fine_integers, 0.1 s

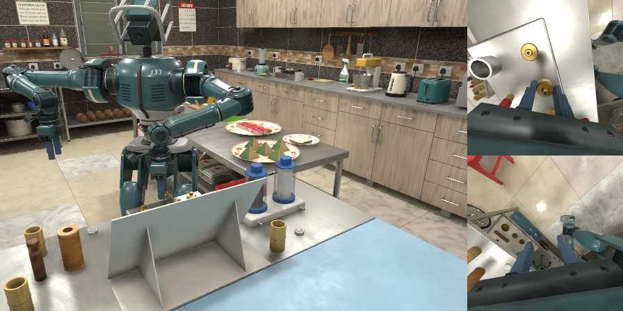R 302 -301 201, 0 0 -100, -99 -15 0, 47. L 462 159 136, 0 -1 -100, -99 -13 0, 32. Base. Camera 1472 484 648, -94 -8 -34, -9 100 0
30179,-30097,20055,23774,-20515,57,4719,46202,15934,13555,23590,-20657,39,3224,0,0,0

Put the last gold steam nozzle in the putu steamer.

30166,-30115,20042,23773,-20518,56,4719,46015,16972,12905,23579,-20673,30,1890,-1,-15,1
